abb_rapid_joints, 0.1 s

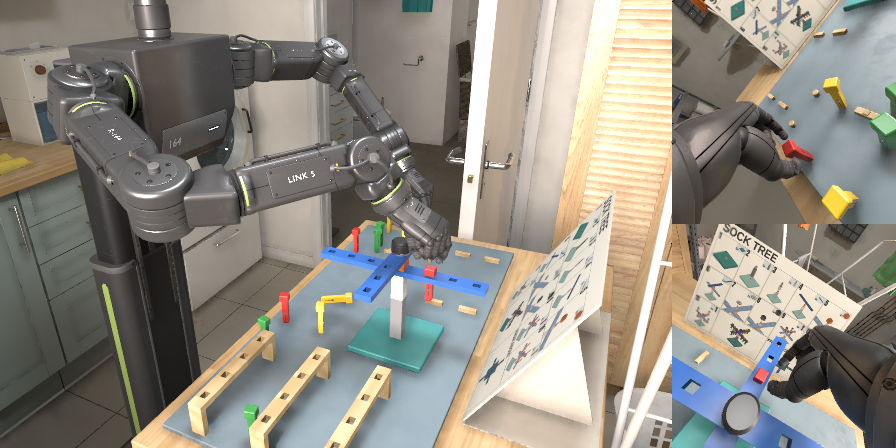R joints 71 28 -74 83 50 -63 61, 643 -58 1054, -1 25 -97, 100 0 -1, 13, tips 13 21 104, 13 57 106, 6 37 54, -9 35 48, -18 35 44. L joints 82 77 -119 101 58 -19 31, 474 384 914, 0 0 -100, -96 27 0, 20, tips 12 -17 104, 13 -62 105, 5 -37 62, -8 -34 56, -18 -33 50. Torso joints 833. Base. Camera 860 -811 1476, -41 80 -43, 89 45 -2
T_ROB_R: MoveAbsJ [71.0,27.6,-73.6,82.6,49.6,-62.5,61.4], vmax, fine, tool0;
T_ROB_R: g_MoveTo 13.5;
T_ROB_R: Set_thumb [12.9,21.0,104.3];
T_ROB_R: Set_index [13.0,56.9,105.5];
T_ROB_R: Set_middle [5.6,37.1,54.4];
T_ROB_R: Set_ring [-8.7,35.4,48.2];
T_ROB_R: Set_little [-18.4,34.6,43.7];
T_ROB_L: MoveAbsJ [82.3,77.2,-119.2,101.0,57.5,-19.5,30.8], vmax, fine, tool0;
T_ROB_L: g_MoveTo 19.9;
T_ROB_L: Set_thumb [12.5,-16.8,104.2];
T_ROB_L: Set_index [12.9,-61.6,104.9];
T_ROB_L: Set_middle [5.2,-36.9,62.3];
T_ROB_L: Set_ring [-8.1,-33.8,55.8];
T_ROB_L: Set_little [-18.1,-32.8,49.7];
Set_torso [832.7];
Set_base [0.0,0.0,0.0];

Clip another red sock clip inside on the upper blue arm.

T_ROB_R: MoveAbsJ [72.3,35.6,-72.5,93.3,52.2,-66.7,58.6], vmax, fine, tool0;
T_ROB_R: g_MoveTo 15.5;
T_ROB_R: Set_thumb [13.0,19.3,104.3];
T_ROB_R: Set_index [13.0,58.7,105.5];
T_ROB_R: Set_middle [5.6,36.1,60.0];
T_ROB_R: Set_ring [-8.7,34.5,53.1];
T_ROB_R: Set_little [-18.2,32.7,48.0];
T_ROB_L: MoveAbsJ [82.3,77.2,-119.2,101.1,57.4,-19.5,30.9], vmax, fine, tool0;
T_ROB_L: g_MoveTo 19.8;
T_ROB_L: Set_thumb [12.5,-17.5,104.5];
T_ROB_L: Set_index [12.9,-61.7,104.9];
T_ROB_L: Set_middle [5.2,-36.8,62.2];
T_ROB_L: Set_ring [-8.2,-33.9,55.2];
T_ROB_L: Set_little [-17.9,-32.8,49.4];
Set_base [0.0,0.1,0.0];
